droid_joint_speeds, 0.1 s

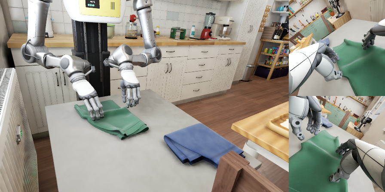R joints -16 16 -35 115 -14 -50 40, 427 -140 27, 13 18 -98, 99 5 14, 84, tips 10 1 133, 25 101 135, 7 101 135, -11 102 131. L joints 10 16 -64 109 -20 -79 72, 451 -1 57, 6 -9 -99, -100 0 -7, 40, tips 14 -23 134, 25 -78 135, 6 -79 135, -11 -79 132. Torso joints 798. Base. Camera 1077 -316 414, -76 50 -41, 52 85 7

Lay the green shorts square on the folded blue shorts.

[0.06, 0.07, -0.01, 0.08, 0.17, -0.10, -0.02, 0.15, -0.005, -0.021, 0.000, 0.000, 0.015, 0.000, 0.000, 0.016, -0.003, -0.001, 0.017, -0.005, -0.02, -0.01, -0.02, -0.06, -0.03, 0.05, 0.03, 0.57, -0.003, 0.030, 0.000, 0.000, -0.030, 0.000, 0.000, -0.030, 0.000, 0.000, -0.030, 0.000, 0.000, 0.000, 0.000, 0.00]
